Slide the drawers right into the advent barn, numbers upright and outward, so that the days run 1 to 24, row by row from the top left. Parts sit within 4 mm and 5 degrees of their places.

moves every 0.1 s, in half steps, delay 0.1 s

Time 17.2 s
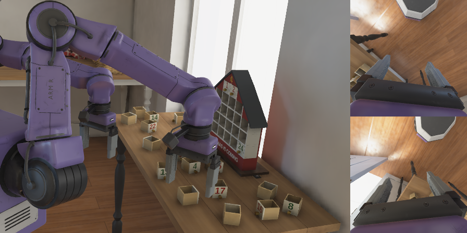C520 R521625470500600500413500549094e444538457 L454644548500600500413500549094e371573552

hold
R500496500 L500496500
R500486500e500486500 L500486500e500486500
R500470500e500470500 L500470500e500470500
R500452500e500454500 L500452500e500454500
R500436500e496446498 L500436500e498442499
R500432500e497442496 L500432500e499440497
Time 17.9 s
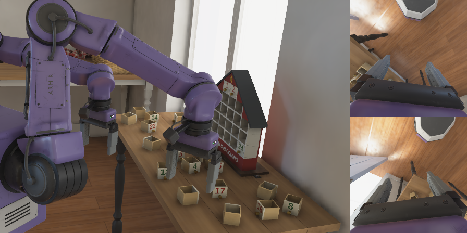C520 R521622470500600500413500549094e444535457 L454640548500600500413500549094e371569552

R500436500e497442496 L500436500e498440499
R498442499e498442499 L498442499e500442500
R498442499e498442499 L500440500e500442500
R500442500e500442500 L500442500e500442500
R500442500e500442500 L500442500e500442500
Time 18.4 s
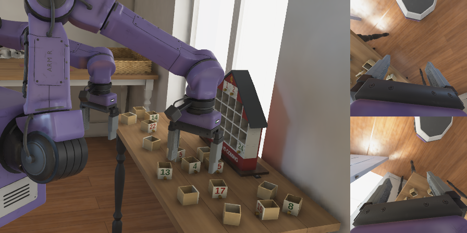C520 R521609470500600500413500549094e444523457 L454628548500600500413500549094e371557552

R500442500e500442500 L498444499e500442500
R500442500e500442500 L500442500e500442500
R500442500e500442500 L500442500e500442500
R500446500e502442501 L500446500e500444500
R500456500e504444505 L500456500e501448503
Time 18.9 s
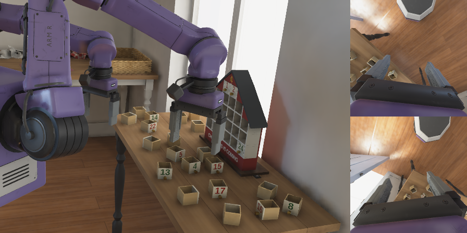C520 R521598470500600500413500549094e444512456 L454616549500600500413500549094e371546552

R498472499e504458505 L500472500e501464503
L500486500
R500496500
hold
hold
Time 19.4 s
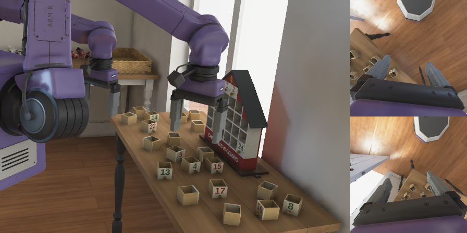C520 R521592470500600500413500549094e445505457 L454611548500600500413500549094e371539552

hold
L488498480
L477498461
L469498446
L466498443
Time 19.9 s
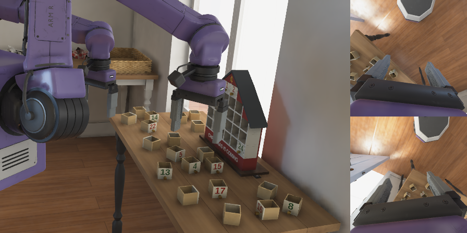C520 R521592470500600500413500549094e445505457 L452611545500600500413500549094e370539552

L475500456
hold
hold
L499500497
hold
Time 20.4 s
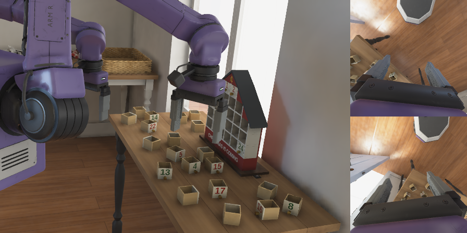C520 R521592470500600500413500549094e445505457 L448611539500600500413500549094e367537552

hold
hold
hold
B502500502
B508500508
B517500518
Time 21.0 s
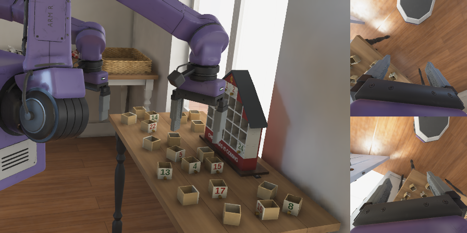C520 R521592470500600500413500549094e445505457 L448611539500600500413500549094e367537553

B527501528
R501502512 L500502509 B536501537
B544502544
B551502552
L498500504 B558503559
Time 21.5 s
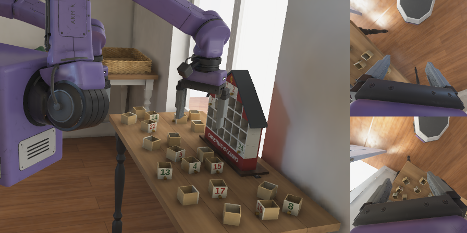C520 R524592497500600500408500540094e450505476 L445610557500600500408500540094e363537563

R498498504 B563504564
B567504568
L497502505 B570505570
B572505572
B573505573
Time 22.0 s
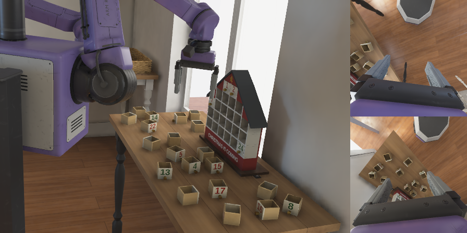C520 R522592558500600500401500517094e454505520 L430610598500600500401500517094e349537584

B572505571
B570505571
B566505567
B562504562
B557503556
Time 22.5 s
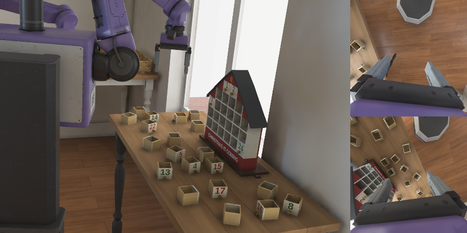C520 R502592623500600500400500491094e447505568 L403611638500600500400500491094e329537602

B551503549
B543502543
B534502535
R504498493 B526501525
B517501516
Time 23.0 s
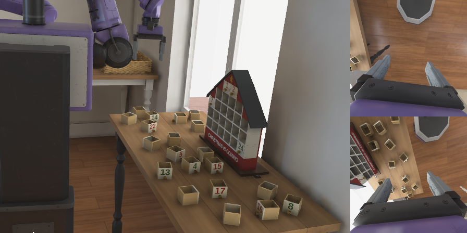C520 R479592663500600500404500473094e435505599 L379611660500600500404500473094e313537612

R506498492 L505498494
L506498496 B502501500
B502501493
B504501486
B507501477
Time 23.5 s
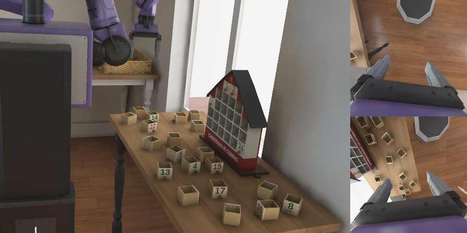C520 R477592668500600500404500472094e433505604 L377610663500600500404500472094e311537615

B509501469
R501502503 B511500460
L504500500 B513500452
R505500496 B515500447
B517500440
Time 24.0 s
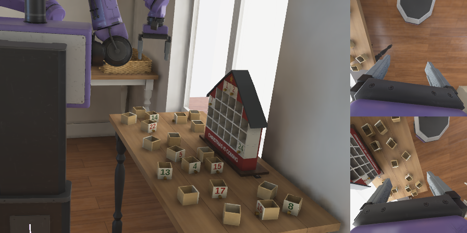C520 R488592664500600500401500483094e437504605 L388611671500600500402500483094e317537630

B518500433
B520499427
L502500501 B521499422
R504500497 B522499418
B523499414
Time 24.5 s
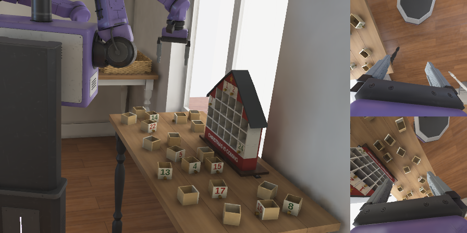C520 R507592651500600500400500505094e445504606 L412611680500600500400500505094e333537657

B524498410
B525498406
B526498405
L503500499 B526498405
B526497404
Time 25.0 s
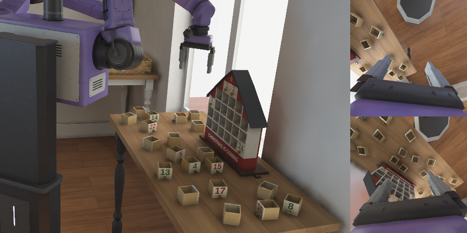C520 R528592628500600500406500535094e455504603 L446611684500600500406500534094e364537685

R501500498 B526497405
B526497407
B525497410
B524497412
B523497416
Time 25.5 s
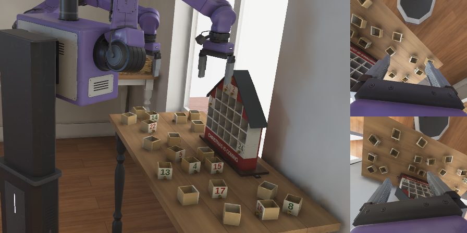C520 R542592597500600500422500563094e465504597 L482611677500600500422500563094e405537704

B523497421
B522498426
B520498431
R499500502 L499500502 B519498435
B517498441
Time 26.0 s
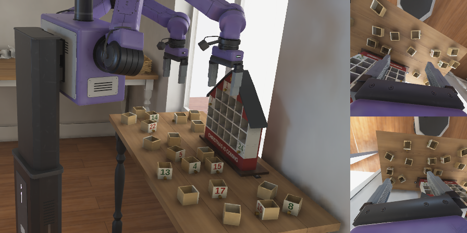C520 R546592568500600500443500582094e471504589 L510611661500600500443500582094e443537709

L497498501 B515498448
R499500502 B513498455
B512498461
B510499468
L499500502 B508499475
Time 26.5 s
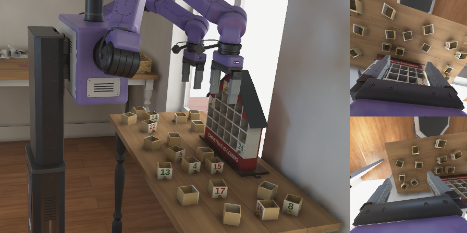C520 R544592549500600500459500591094e475504584 L526610647500600500459500591094e469537706

R499498502 B505499482
R499498502 B503499488
R499498502 L496500503
hold
hold
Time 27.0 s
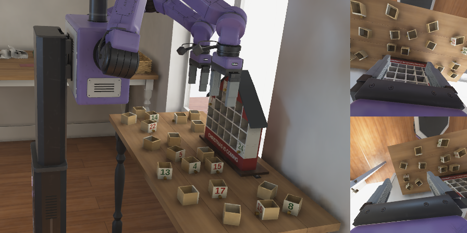C520 R543592543500600500465500594094e475504582 L531611642500600500465500594094e477537705

hold
hold
L500502500501500498472 B500500500
L496510500503506495500
L493520501505512487500
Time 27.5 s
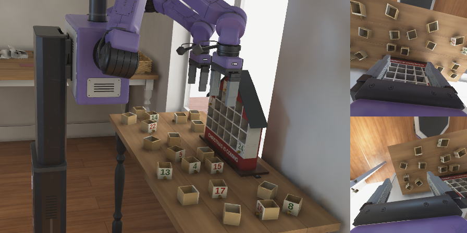C520 R543592543500600500465500594094e475504582 L530611642500600500465500593090e477537705

L488534501506522479500
L487546503508528471500
L487556503508534466500
L491558504507536463500
L494560504506536462500
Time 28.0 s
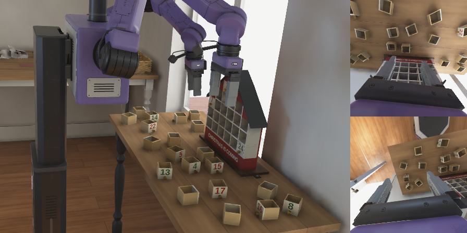C520 R543592543500600500465500594094e475504582 L529617643515599504478500597066e476537707

L495560504503538463500
L500560504500538464500
L503560504499540466500
L507560504498540465500
L509558505497542467500
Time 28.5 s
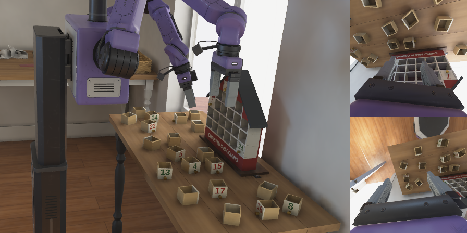C520 R542592543500600500465500594094e475504582 L528629644539592499503500600066e474540711

L511558505493544470500
L512558506493544474500
L516556508492546476500
L518556509493548478500
L520556510493550483500
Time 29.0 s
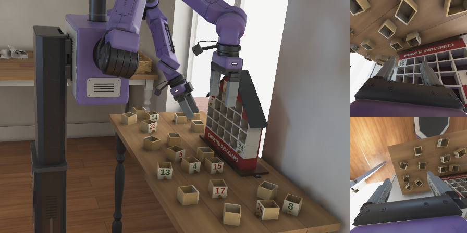C520 R542592543500600500465500594094e475504582 L531641645554582482532500595066e473548718

L521556511493550487500
L523554512496550491500
L525552513496552494500
L526552515498552499500
L526552515501552503500
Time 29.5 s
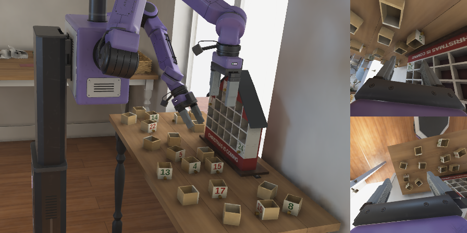C520 R542592543500600500465500594094e475504582 L535652647551576460562499579066e472556723

L529552517504552505500
L530552520509552505500
L530556520511552505500
L528558521512548506500e556512407
L521552515511538505500e543522428
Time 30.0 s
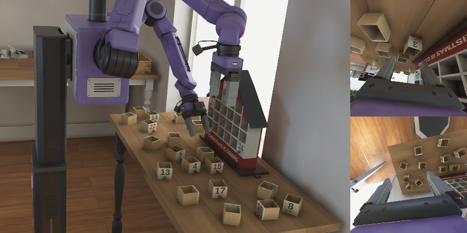C520 R543592543500600500465500594094e475504582 L541662650533579448585499552066e482552709

L515538510507526504500e529522452
Le515516474
L504510502
hold
hold
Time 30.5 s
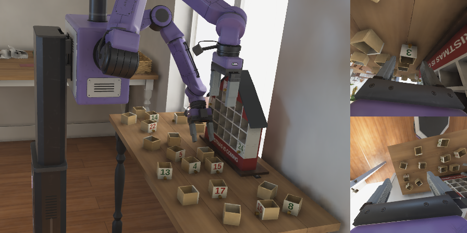C520 R543592543500600500465500594094e475505582 L544670652521582446593500536066e488556699

hold
R509520500497502505472 L499510497500496500500
R519544498495502513500 L496520494500494500500
R532578498494506517500 L499538488500492500500
R546602499494510517500 L505550487
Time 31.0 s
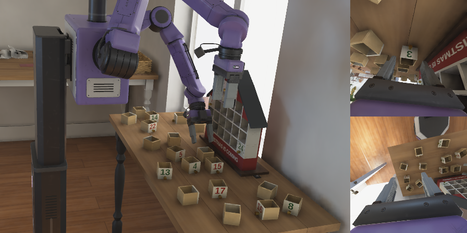C520 R544595543497600499465500594066e478505582 L544672652522582447593500538066e488557699

R558618500500510500500e605532488 L507556486
R564624501506508483500 L507552486500500500500
R566626502510506467500 L503536490
R566624502511506461500 L501520494500500500460
R568624503511504456500 L499508497500500500460
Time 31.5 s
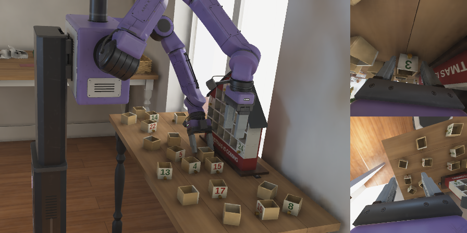C520 R556618543501600501471499596066e498510578 L545681650522582447592500539066e490565698

R571622502511504456500 L500502500500500500460
R571624502511504456500 L500502500500500500490
R571620502511504456500 L500498500500500500490
R564616501510504458500 L500484500500500500490
R562610502508502462500 L500466500
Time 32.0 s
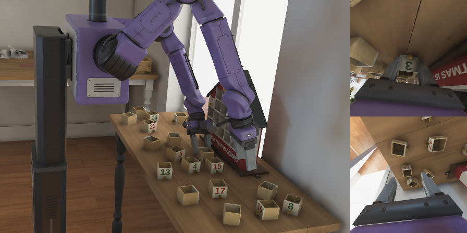C520 R569643544529595509473499596066e512516554 L545681649523582447592500539049e490566698

R559612503508502462500 L500438500500498500500
R563620505511502461500 L499416502500492500500
R557608502509504464500 L498408508500482500500
R543582495506506471500 L495416513500470500500
R527546491503504481500 L493430519500460500500
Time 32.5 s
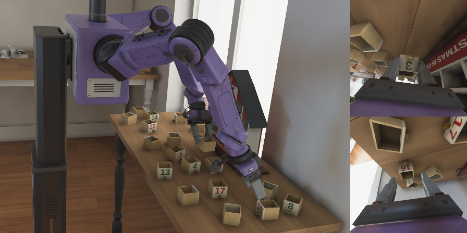C520 R581666545550585515473499596066e515547511 L545668650526582449590499544049e488556699

R513520496 L492442525500452500500
L492448525500450500500
L492452525499448502500
L493452523499448502500
L492452525500448500500e460486552
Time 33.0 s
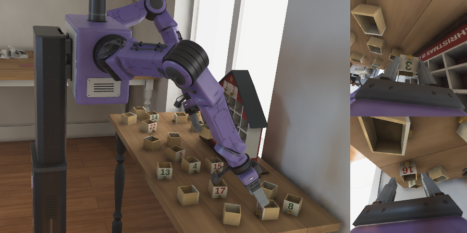C520 R583670545555582514474500597066e513559504 L543657654541582460571500571049e481546706

R500500500 L490452524500448500500e459492553
L489452526500448500500e462494548
L488452528500448500500e467490535
L489452526500448500500e470484523
L489452526500448500500e476480512
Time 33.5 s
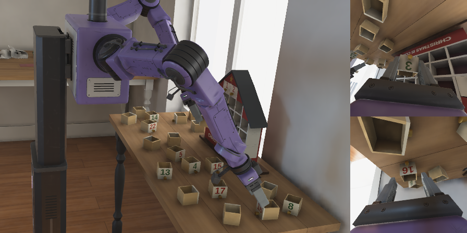C520 R583670545555582515474500597066e513559503 L542648659552582476542500591049e474543715

L489452526500448500500e479474505
L488454528500448500500e483472498
L488452528500448500500
L488454528500448500500
L486452527501448498500
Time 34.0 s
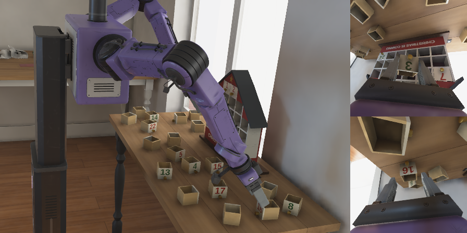C520 R583670545555582515474500597066e513559503 L539638665557582496507500600049e469538716

L489452526500448500500
L490452529500448500500
L502456530500452500500
L518462531500460500500
L528474528500472500500
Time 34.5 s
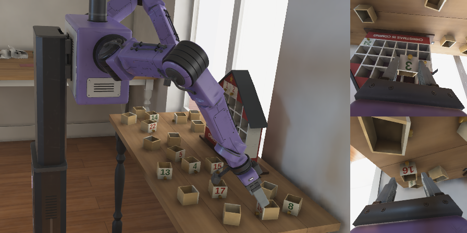C520 R583670545555582515474500597066e513559503 L538629670555582515473500596049e467531713

L533484523500484500500
L526494515
hold
hold
hold
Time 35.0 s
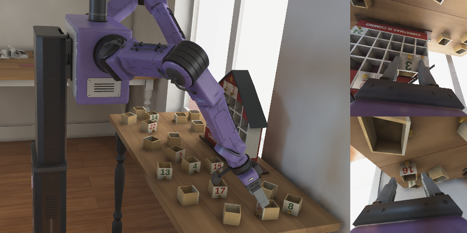C520 R583670545555582515474500597066e513559503 L543627674554582520464500593049e468531711

L500498500
L506498501
L513498505501500498500
L523498507
L529500510
L522500509
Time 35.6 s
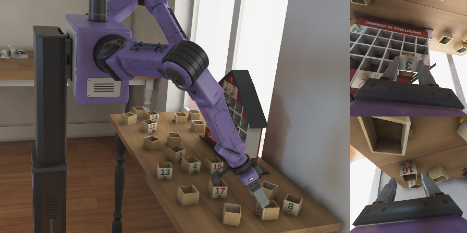C520 R583670545555582515474500597066e513559503 L545626674554581521464500593049e468531711

hold
L505500503
hold
hold
hold
L513498505
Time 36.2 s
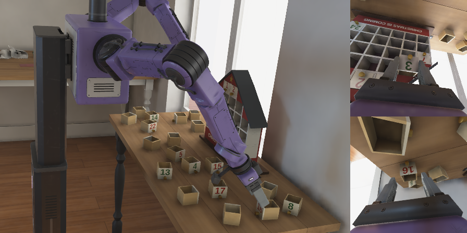C520 R583670545555582515474500597066e513559503 L548626675554581521464500593049e469532711

L524498510
L532498512
L532500512
L524500510
L517500506500500500514
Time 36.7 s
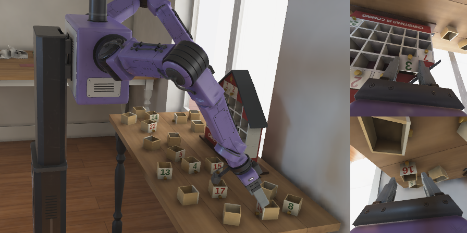C520 R583670545555582515474500597066e513559503 L552626677554582521464500593049e470533710

hold
hold
hold
L496500500
L470500489
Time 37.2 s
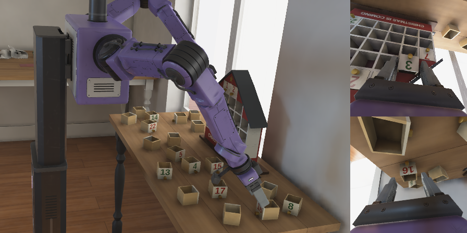C520 R583670545555582515474500597066e513559503 L554626678554582521464500593063e471534710

L447500475
L453500456
L480500447e516498477
L522500462e525510477
L551500488
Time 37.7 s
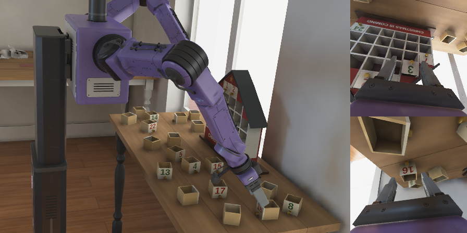C520 R583670545555582515474500597066e513559503 L548626671554581521464500593063e470532709

L558500509
L548500516
L529500513
hold
L505498503
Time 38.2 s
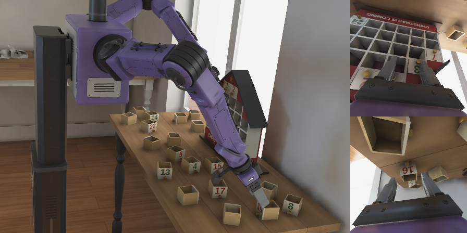C520 R583670545555582515474500597066e513559503 L557627672554582521464500593063e474535707

hold
hold
hold
R507528504501502498500 L485500495500500500503
R513554505501504498500 L468502488
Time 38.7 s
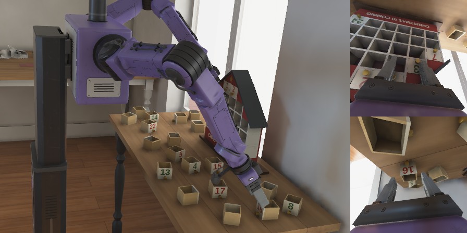C520 R583670545555582515474500597066e513559503 L557626672554582521464500593065e474535707

R517568502 L449506485500494500500
R515560501 L442510491500486500500
R511540501 L440520508500474500500
R505522503500500500460 L443528523500462500500
R501510503500500500460 L444534534500452500500
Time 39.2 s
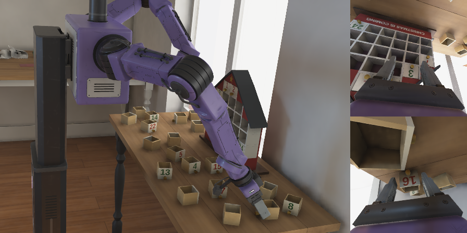C520 R586681545556582514476500597064e517568505 L547628671552582525456500590066e473533706

R502502501500500500460 L444536539500448500500
R500502500500500500490 L446538540500446500500
R500500500500500500490 L447538538500446500500
R500482500500500500490 L447538538500446500500
R497458501 L444538539500446500500
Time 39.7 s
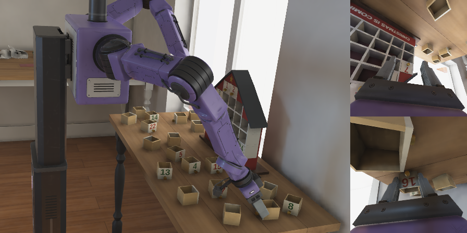C520 R586681545556582514476500597049e517569506 L537635678541582541428501570066e475534704

R492424507 L444538539500446500500
R479402519 L442538538500446500500
R455398540 L443538536500446500500
R431408561498498499500e468428493 L443538536499446502500
R412422581497496501500e473442495 L443538536500446500500
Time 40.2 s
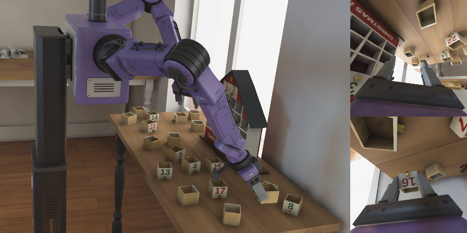C520 R583666549556581514476500597049e513558504 L526643686523582553408501539066e478537704

R405432593e483452503 L442538535500446500500
R407440603500494500500 L442536535500446500500
R408446610500494500500 L444538534500446500500
R414450616 L444538534499446502500
R420456623500494500500 L443538534500446500500
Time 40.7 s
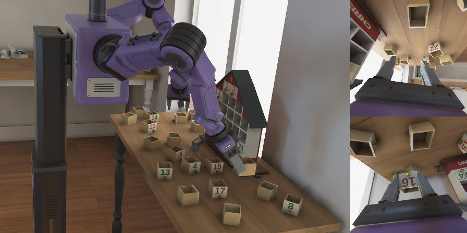C520 R565653568556581515473500596049e511549505 L515650693502582558400501503066e479543707

R428462627e558482572 L443538532500446500500
R435470633502494501500e567484593 L443538532500446500500
R441476638502494501500e571488612 L443538532500448500500
R448484642502494501500e571490630 L443538532500446500500
R457492646502494501500e565498641 L444540530500446500500
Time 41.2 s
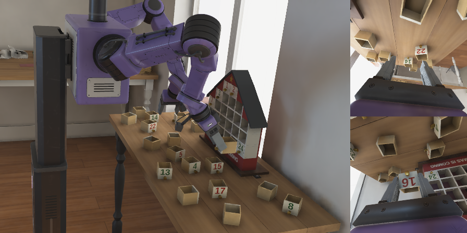C520 R552646593556581517470501596049e522544520 L504658699482582554406501467066e479550712

R464500650502494501500e556504650 L444542530500446500500
R472506652502494501500e545514649 L445548528500448500500
R481512652502494501500e534524645 L448552527500450500500
R492520653502494501500e523534640 L461546520500462500500
R506524651502494501500e515540629 L473536513500474500500
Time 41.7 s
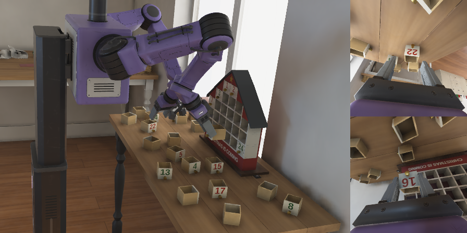C520 R546647622555582518467501594049e533545549 L493667705464582545423501436066e476558720

R525526636e507542609 L486520506
R541522617502496501500e504542585 L492510503500494500500
R547514580
R542506546 L498500499
R528502519501498498500
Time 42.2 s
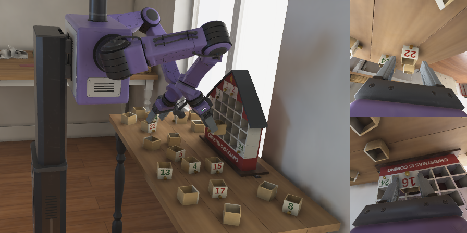C520 R551651645554582520465500594049e534553570 L491670706460582541429501430066e474562722

L501498498
hold
hold
hold
R508498502
R514496503
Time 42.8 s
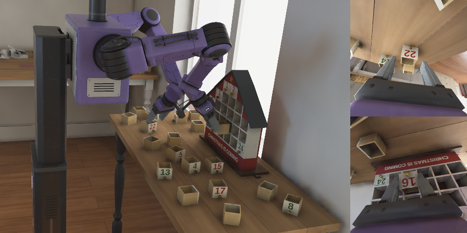C520 R554652647554582521464500593049e535554571 L491670706460582541429501430066e474562722

R523496507
R529496510
R523498507
hold
hold
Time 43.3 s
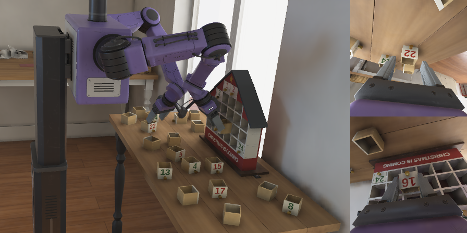C520 R558651648554582521464500593049e535554571 L491670706460582541429501430066e474561722

hold
hold
R513500505
R525500508
R532500512
R532500512
